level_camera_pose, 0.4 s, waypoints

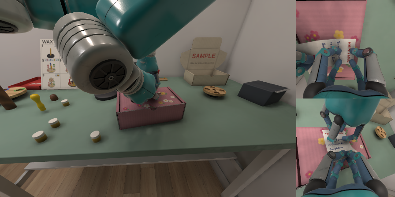R 5 146 285, 32 61 73, 81 23 -54, 2, tips 0 -7 123, 4 0 123, 0 8 124, -7 0 123. L -4 168 363, 0 100 0, -85 0 52, 32, tips 0 22 122, 23 0 123, 0 -22 123, -23 0 122. Base. Head -3 30. Camera 1103, 0 50 87, 100 0 0
R501537321532561573581523446002t500500500i500500500m500500500r500500500 L499542341500600500415500552032t500500500i500500500m500500500r500500500 B500500500 E500500

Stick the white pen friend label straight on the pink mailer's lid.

R501537321532561572580523445000t500512493i479499484m497485492r514498492 L499545340501600499415501552035t500502502i501500501m500498501r499500502
